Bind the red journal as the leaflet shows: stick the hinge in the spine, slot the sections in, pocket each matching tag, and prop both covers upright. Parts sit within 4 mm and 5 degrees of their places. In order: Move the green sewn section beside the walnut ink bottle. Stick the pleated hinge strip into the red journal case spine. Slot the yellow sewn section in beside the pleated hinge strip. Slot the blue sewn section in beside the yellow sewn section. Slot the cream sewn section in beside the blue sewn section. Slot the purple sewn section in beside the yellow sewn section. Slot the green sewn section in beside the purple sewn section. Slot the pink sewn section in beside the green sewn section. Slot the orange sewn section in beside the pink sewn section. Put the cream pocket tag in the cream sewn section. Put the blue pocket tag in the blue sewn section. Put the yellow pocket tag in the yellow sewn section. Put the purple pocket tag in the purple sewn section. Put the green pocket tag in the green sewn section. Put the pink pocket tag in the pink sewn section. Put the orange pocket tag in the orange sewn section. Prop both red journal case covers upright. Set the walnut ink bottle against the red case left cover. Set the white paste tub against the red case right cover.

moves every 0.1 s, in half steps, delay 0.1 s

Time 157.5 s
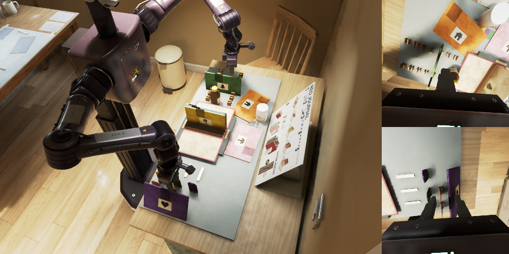C553 R455757376497600493463492407042e393661363 L525750521500600500487500401000e490659582

R491500485
hold
hold
R499498502
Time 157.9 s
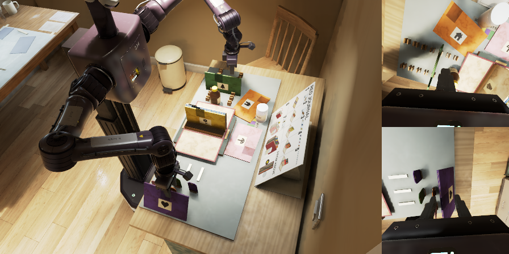C553 R454757373497600492464491407042e389663362 L525750521500600500487500401000e490659582

hold
hold
R499498502
R501498503
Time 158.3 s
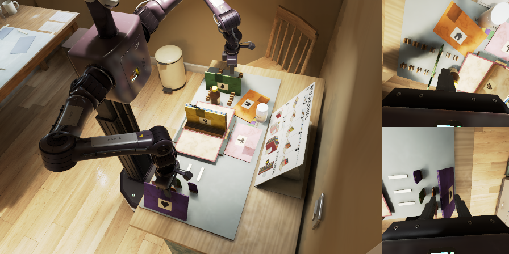C553 R454757373497600492463491407042e389663362 L525750521500600500487500401000e490659582

hold
hold
hold
R497506501
R497514501
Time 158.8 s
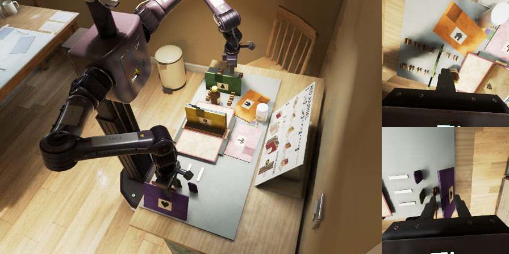C553 R454757373497600492463491407042e390663362 L525750521500600500487500401000e490659582

R496526498
R496538498e511522496
R496544498e513532495
R497542497e509528495
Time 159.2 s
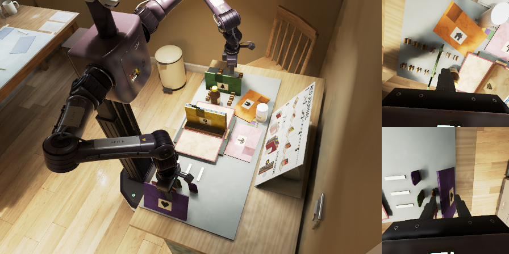C553 R454763373497600492464491407042e391665362 L525750521500600500487500401000e490659582

R496526494e503520497
R493508491496502500460e503510499
R493488491477502508460
R493474491463500515460
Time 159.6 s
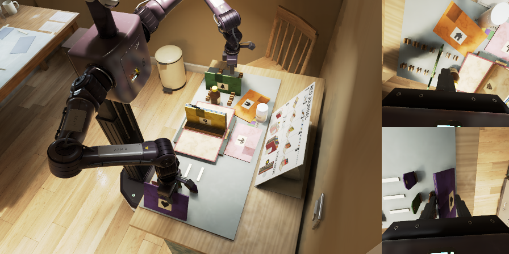C553 R454770371496599491463490408042e391670361 L525750521500600500487500401000e490659582

R495476487482500507500
R491486481511500496471
R485492478521500492500
R486496481518500493500
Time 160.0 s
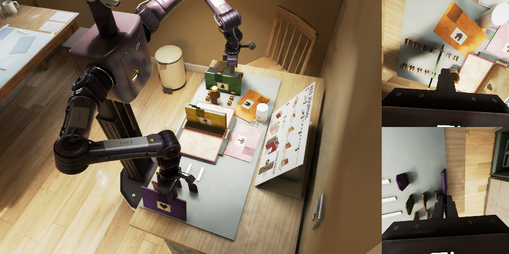C553 R453765368492598480463478409006e393668361 L526750522499600500487500401000e490659582

R492498488511500494500
R496500494506500496500
R500500500503500499500
hold
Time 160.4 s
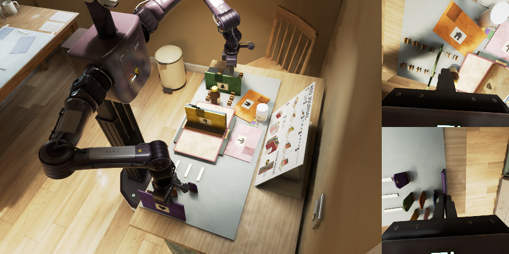C553 R451765365496599490463489408005e385671361 L525750521500600500487500401000e490659582

hold
hold
hold
hold
R498486504
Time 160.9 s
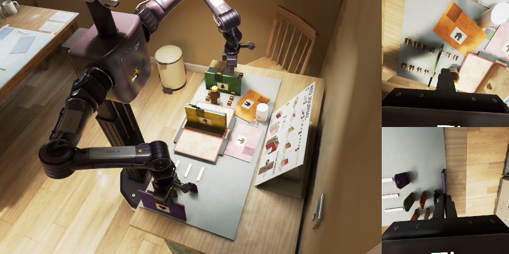C553 R451765365496599490463489408005e385671361 L525750521500600500487500401000e490659582

R499468508
R500442509
R500422509e500470504
R502414512e507442509
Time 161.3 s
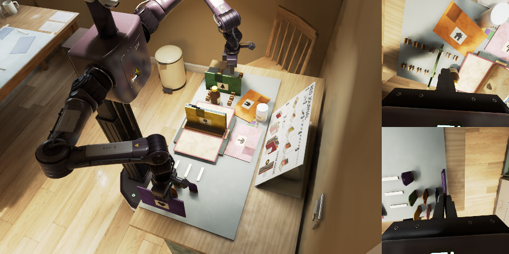C553 R451756366497599490463490408005e384670361 L525750521500600500487500401000e490659582

R503412512e511426516
R509420524e516428518
R521440553502500501500e533438519
R533464580e553446519
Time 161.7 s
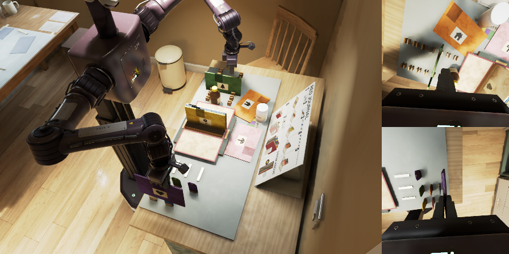C553 R453738370497599490463490408005e384657364 L525750521500600500487500401000e490659582

R543484601504500500500e572454520
R551494614505500498500e583462525
R552498616505500498500e588468529
R551500618505500498500e592474535
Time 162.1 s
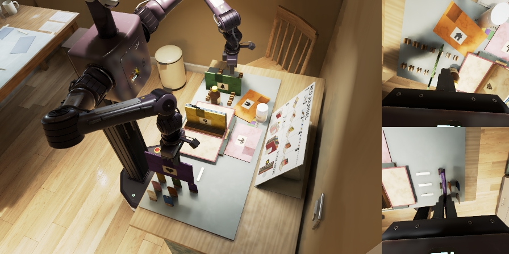C553 R464735393497600492462492408005e398646369 L525750521500600500487500401000e490659582

R551500618505498498500e592480540
R552500616505498498500e592486549
R552500616506500496500e590490554
R552498616e588494560
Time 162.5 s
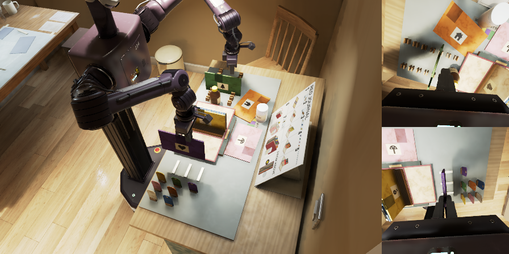C553 R475735419498600495463495407005e418641378 L525750521500600500487500401000e490659582

R552498616505500498500e584500567
R550500615505500498500e580504572
R549500613503500497500e574508576
R544512600503500497500e565516572
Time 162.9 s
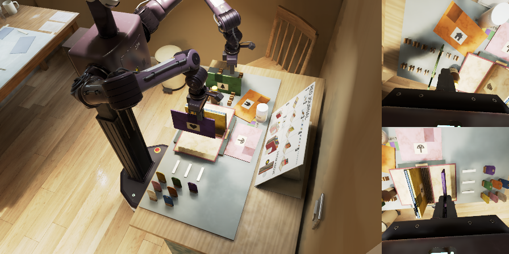C553 R487735444499600498463498407005e436640393 L526750521500600500487500401000e490659582

R529546569503500497500e552532551
R517568542e543540532
R511562529503500499500
R510544526
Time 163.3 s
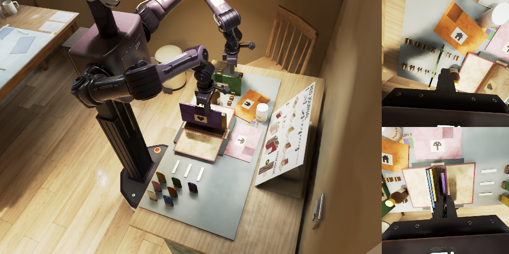C553 R494746459499600500463499407005e449646405 L526750521500600500487500401000e490659582

R509526525
R503512519
R500504509
R497500501
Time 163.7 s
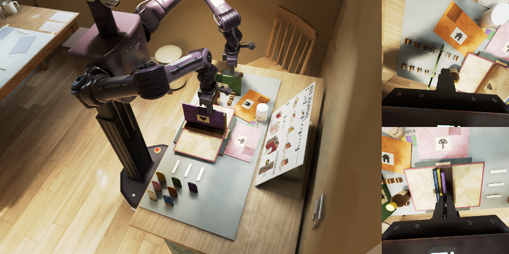C553 R496751464500600500463500407005e453650410 L526750521500600500487500401000e490659582

hold
hold
hold
hold
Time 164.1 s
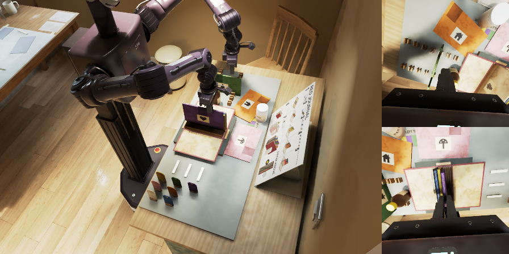C553 R496751464500600500463500407005e453650410 L525750521500600500487500401000e490659582

R496498498
hold
hold
R499504497
R501510498
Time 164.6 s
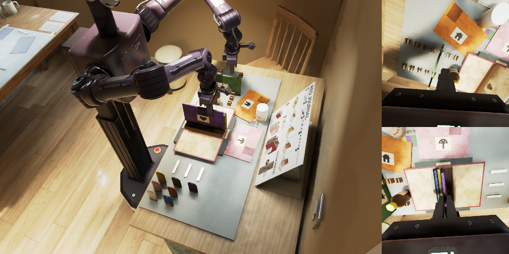C553 R496751464500600500463500407005e453650410 L525750521500600500487500401000e490659582

R501516498
R498520499
R498516499
R496510498
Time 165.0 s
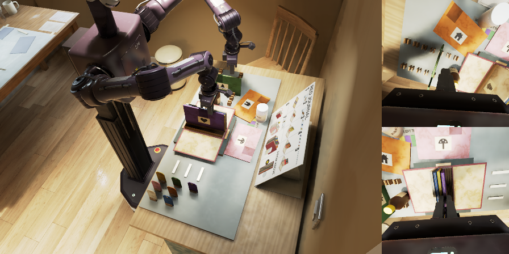C553 R496755464500600500463500407005e454653411 L526750521500600500487500401000e490659582

hold
R494500498498500499500
hold
hold
